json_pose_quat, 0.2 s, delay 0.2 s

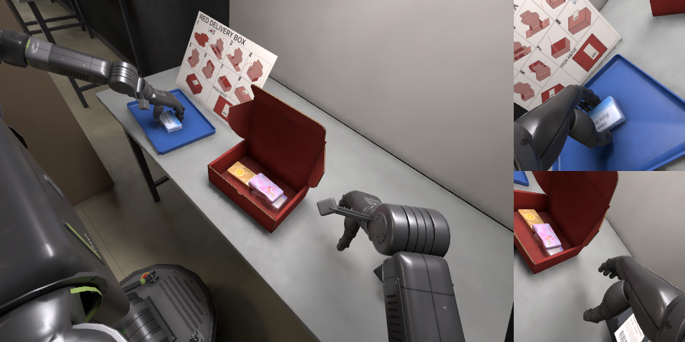R 474 -292 164, 0 0 -100, 87 49 0, 84, tips 15 -3 124, 21 96 125, 4 96 125, -12 96 121, -28 97 106. L 439 385 22, 1 7 -100, -98 19 0, 55, tips 15 -11 124, 21 -81 126, 4 -81 126, -13 -81 122, -28 -82 109. Base. Camera 130 -290 635, 50 38 -78, 71 -70 11
{"right": {"position": [0.474, -0.292, 0.164], "rotation": [0.002, -0.507, -0.862, 0.002], "gripper": 0.084, "thumb": [0.015, -0.003, 0.124], "index": [0.021, 0.096, 0.125], "middle": [0.004, 0.096, 0.125], "ring": [-0.012, 0.096, 0.121], "little": [-0.028, 0.097, 0.106]}, "left": {"position": [0.439, 0.385, 0.022], "rotation": [0.026, -0.635, 0.771, 0.021], "gripper": 0.055, "thumb": [0.015, -0.011, 0.124], "index": [0.021, -0.081, 0.126], "middle": [0.004, -0.081, 0.126], "ring": [-0.013, -0.081, 0.122], "little": [-0.028, -0.082, 0.109]}, "base": [0.000, 0.000, 0.000]}

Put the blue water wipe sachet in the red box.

{"right": {"thumb": [0.015, -0.002, 0.124], "index": [0.021, 0.097, 0.125], "middle": [0.004, 0.095, 0.125], "ring": [-0.012, 0.097, 0.121]}, "left": {"position": [0.439, 0.386, 0.022], "gripper": 0.049, "thumb": [0.015, -0.016, 0.124], "index": [0.021, -0.078, 0.126], "middle": [0.004, -0.078, 0.126], "ring": [-0.013, -0.075, 0.122], "little": [-0.028, -0.077, 0.109]}}
